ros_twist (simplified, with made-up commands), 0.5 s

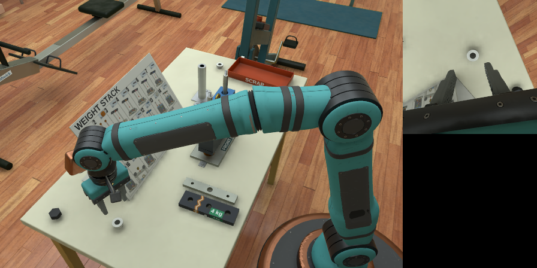R 300 677 117, 0 -1 -100, -41 91 -1, 52. Base. Camera -282 629 914, 67 -24 -71, -34 -94 0

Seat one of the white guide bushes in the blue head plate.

twist: {linear: {x: 0.000, y: 0.006, z: -0.069}, angular: {x: 0.00, y: 0.00, z: 0.01}}
gripper: {position: 0.052}
cmd_vel: {linear: {x: 0.000, y: 0.000}, angular: {z: 0.000}}
